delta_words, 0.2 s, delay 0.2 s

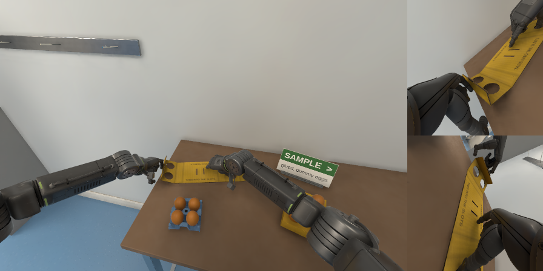R 60 561 524, 16 89 42, -90 -5 44, 62, tips 10 -12 102, 13 88 104, 5 37 62, -9 33 55, -18 33 50. L -186 546 491, 12 99 9, -28 12 -95, 37, tips 13 -5 96, 11 -73 96, 5 -37 62, -8 -34 55, -18 -33 50. Base. Camera 570, 0 58 82, 100 0 0

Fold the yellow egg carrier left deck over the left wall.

R down 17 near 1 tipnear 1 ccw 1 tipright 1 close 15t507512503i510487503m500500501r500500500l500500500 L right 22 up 30 away 7 tipaway 6 cw 18 tipright 8 open 1t499501500i502499501m500500500r500501500l500500500 B500500500
